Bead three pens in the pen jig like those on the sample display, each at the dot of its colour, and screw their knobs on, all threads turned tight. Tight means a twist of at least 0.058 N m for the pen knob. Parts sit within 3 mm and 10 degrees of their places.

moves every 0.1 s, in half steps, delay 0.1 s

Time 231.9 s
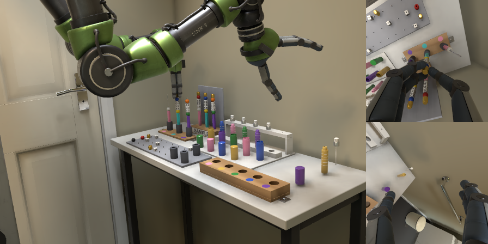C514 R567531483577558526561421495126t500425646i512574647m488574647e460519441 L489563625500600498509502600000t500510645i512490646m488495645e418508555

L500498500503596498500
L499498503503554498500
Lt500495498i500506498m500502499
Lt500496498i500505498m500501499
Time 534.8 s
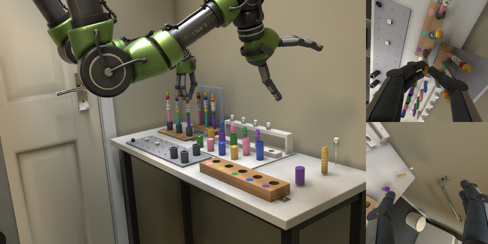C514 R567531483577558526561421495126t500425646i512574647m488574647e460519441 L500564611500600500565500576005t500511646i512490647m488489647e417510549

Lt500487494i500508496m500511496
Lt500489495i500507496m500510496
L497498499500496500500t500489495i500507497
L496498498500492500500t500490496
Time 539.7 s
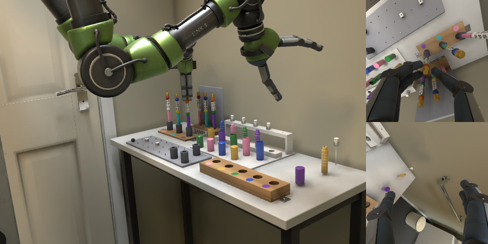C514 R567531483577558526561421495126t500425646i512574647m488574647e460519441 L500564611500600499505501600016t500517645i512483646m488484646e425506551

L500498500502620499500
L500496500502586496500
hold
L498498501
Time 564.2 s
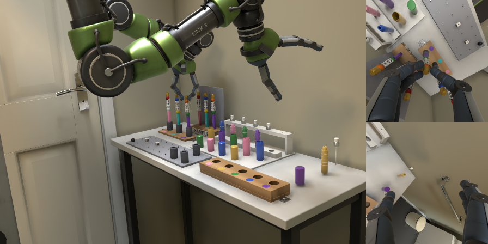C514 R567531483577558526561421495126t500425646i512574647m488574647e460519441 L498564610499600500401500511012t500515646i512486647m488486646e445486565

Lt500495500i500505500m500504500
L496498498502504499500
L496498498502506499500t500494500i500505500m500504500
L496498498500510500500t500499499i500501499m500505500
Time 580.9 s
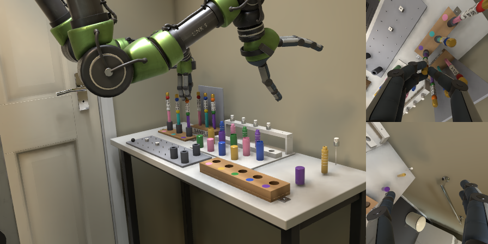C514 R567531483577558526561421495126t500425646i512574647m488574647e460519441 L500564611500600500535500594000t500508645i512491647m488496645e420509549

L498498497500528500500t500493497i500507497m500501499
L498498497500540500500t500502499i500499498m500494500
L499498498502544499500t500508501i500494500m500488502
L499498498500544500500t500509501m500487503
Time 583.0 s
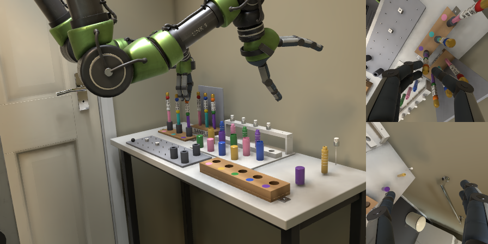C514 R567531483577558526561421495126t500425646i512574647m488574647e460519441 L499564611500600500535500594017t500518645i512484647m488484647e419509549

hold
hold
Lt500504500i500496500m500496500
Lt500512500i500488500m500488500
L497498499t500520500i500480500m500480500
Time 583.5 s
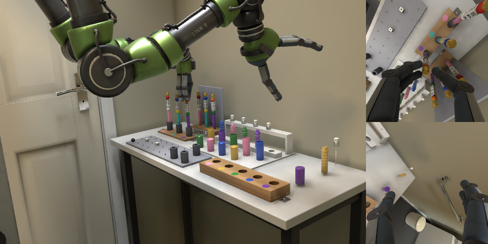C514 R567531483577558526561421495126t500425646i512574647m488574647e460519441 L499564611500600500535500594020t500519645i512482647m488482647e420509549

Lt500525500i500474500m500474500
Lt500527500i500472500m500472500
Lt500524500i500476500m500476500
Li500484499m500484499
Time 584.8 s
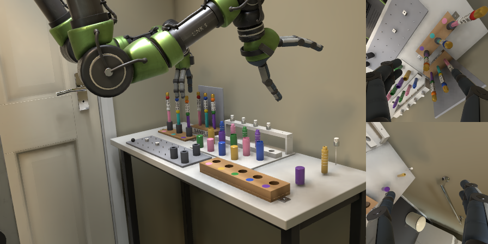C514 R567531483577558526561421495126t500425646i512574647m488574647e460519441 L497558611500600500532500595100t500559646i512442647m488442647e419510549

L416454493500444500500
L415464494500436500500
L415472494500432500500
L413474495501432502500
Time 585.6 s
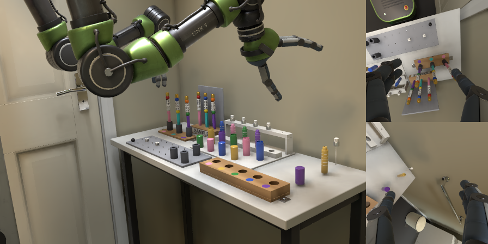C514 R567531483577558526561421495126t500425646i512574647m488574647e460519441 L471547609500600500468500595100t500559646i512442647m488442647e409514545

L476496499500488500500
hold
hold
hold
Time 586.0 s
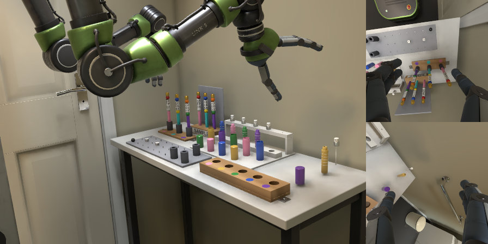C514 R567531483577558526561421495126t500425646i512574647m488574647e460519441 L467547609500600500461500592100t500559646i512442647m488442647e407515544

hold
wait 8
L496500498
hold
hold
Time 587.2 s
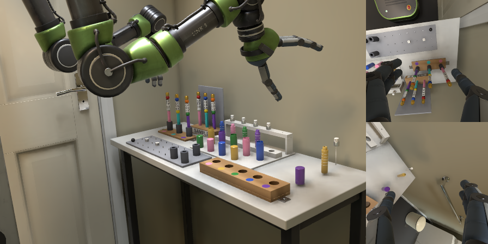C514 R567531483577558526561421495126t500425646i512574647m488574647e460519441 L467547609500600500461500592100t500559646i512442647m488442647e407515544

done
